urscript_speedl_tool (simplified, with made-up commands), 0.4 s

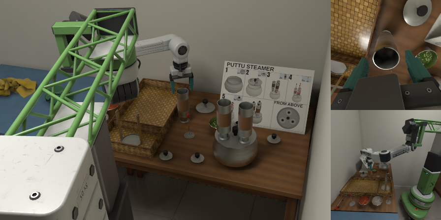R -4 1056 1619, 0 100 0, 99 0 15, 80. Base. Camera 1249, -5 59 81, 100 8 0

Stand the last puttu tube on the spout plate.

speedl(in_tool([-0.001, 0.000, 0.088, 0.00, 0.00, 0.00]), a=5)
rq_move(143)
set_base([0.000, 0.000, 0.000])
